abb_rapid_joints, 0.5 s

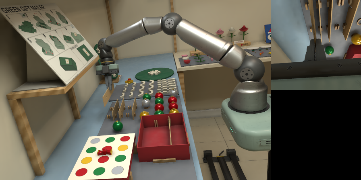R joints 27 51 14 57 8 78 -107, 674 -150 153, 1 34 -94, -100 3 0, 2. Torso joints 469. Base. Camera 384 972 551, 13 -93 -35, -99 -8 -14
MoveAbsJ [26.6,50.7,14.5,57.4,8.3,78.1,-107.1], vmax, fine, tool0;
g_MoveTo 1.8;
Set_torso [469.3];
Set_base [0.0,0.0,0.0];

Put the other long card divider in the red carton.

MoveAbsJ [24.9,33.2,14.9,82.8,12.8,68.6,-103.5], vmax, fine, tool0;
g_MoveTo 0.0;
